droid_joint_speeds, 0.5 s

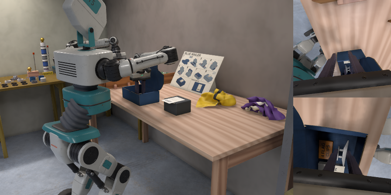R joints 102 32 -102 113 -83 78 6, 398 -89 35, 1 5 -100, -96 29 0, 32. L joints 103 46 -90 96 -64 86 -56, 454 148 135, -10 -33 -94, 96 -29 0, 44. Torso joints 240. Base. Camera -830 -1249 536, 71 64 -29, 66 -75 -2

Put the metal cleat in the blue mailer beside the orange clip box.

[-0.04, 0.00, -0.03, 0.00, -0.05, -0.03, 0.01, 0.63, 0.00, 0.00, 0.00, 0.00, 0.00, 0.00, 0.00, 0.65, 0.000, 0.000, 0.000, 0.000]
